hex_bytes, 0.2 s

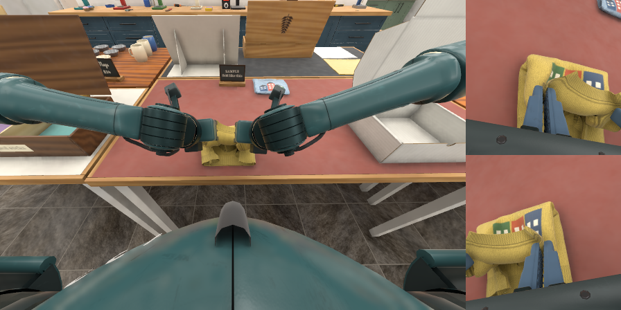R 48 302 337, -14 70 70, 99 15 5, 4. L -81 298 343, 13 68 72, 99 -14 -4, 5. Base. Head 0 49. Camera 381, 0 75 66, 100 0 0

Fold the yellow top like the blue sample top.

7588197FF8188F97D8F797637F28008028D8809FFF800800800800800
